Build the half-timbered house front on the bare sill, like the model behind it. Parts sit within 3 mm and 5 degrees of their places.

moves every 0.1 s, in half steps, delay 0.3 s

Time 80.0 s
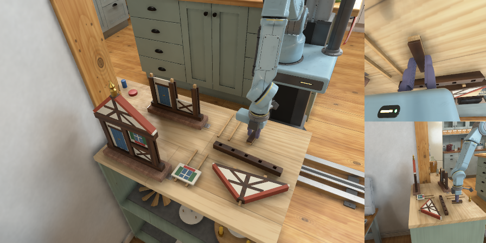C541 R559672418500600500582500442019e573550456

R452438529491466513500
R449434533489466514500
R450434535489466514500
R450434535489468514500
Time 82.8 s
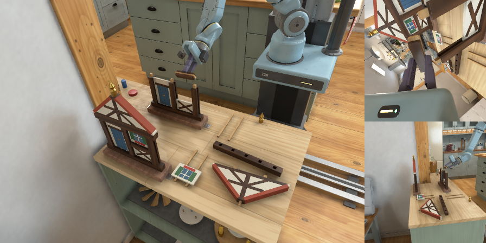C541 R498624453455545423532589534019e549530521

R500502500499498503500
hold
hold
hold
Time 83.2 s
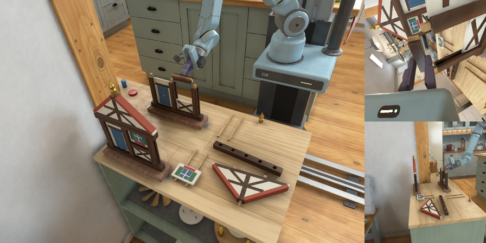C541 R496627453454538420520593532019e544534520

R499504498
R499508498501500502500
R499512498
R500514500
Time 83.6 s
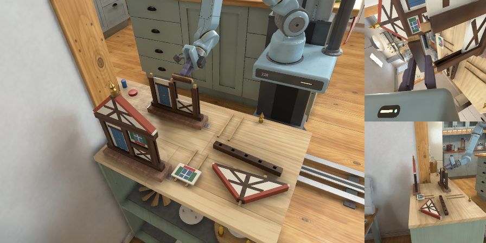C541 R496627453454537419519593532019e543535521

R500514500
R500514500
R500512500
R500510500
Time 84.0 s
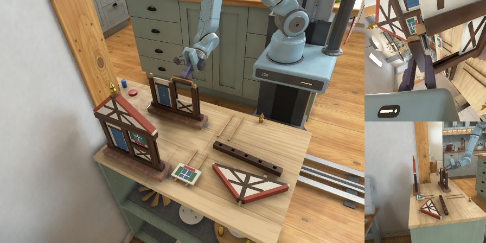C541 R495630453454537420518593532019e542536520

hold
R500502500
R499502498
R498502496
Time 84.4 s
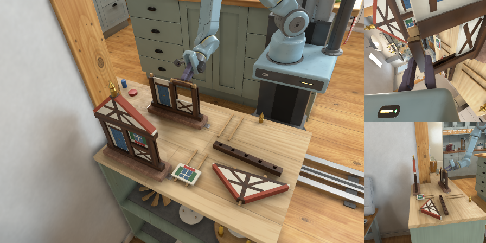C541 R495632453454537420518593532019e540538519

R497502495
R498500496496500502500
R497500499490500507500
R498502501481500511500
R500506500474500515500
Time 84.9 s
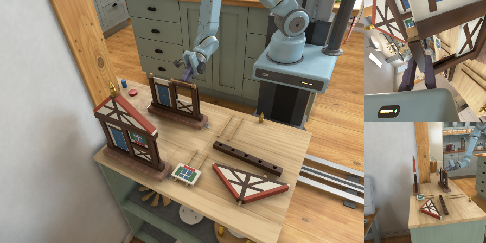C541 R495632452454537420518593532019e539539519

R501508502470500516500
R503508501470500516500
R502508504472500516500
R501506502481500511500
